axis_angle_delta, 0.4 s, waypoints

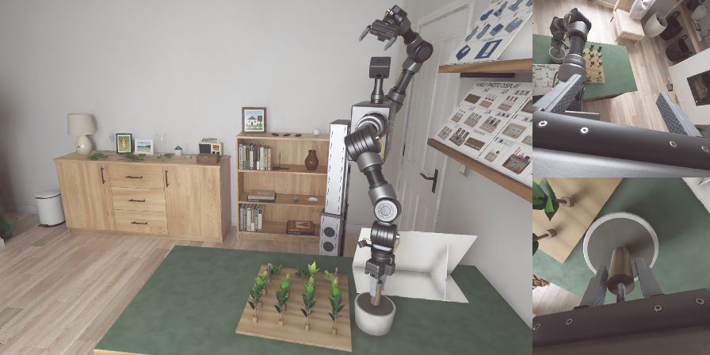R 199 -751 941, 0 0 -100, 38 92 0, 40. L 31 -176 1772, -32 -74 -59, -93 13 35, 110. Base. Camera 248 -1785 1627, -39 87 -29, 91 41 1

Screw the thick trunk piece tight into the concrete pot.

right position: 0.0 0.1 0.1; rotation: -0.01 0.00 1.00 56.3
left position: -0.1 0.1 0.0
base: 0.0 0.0 0.0
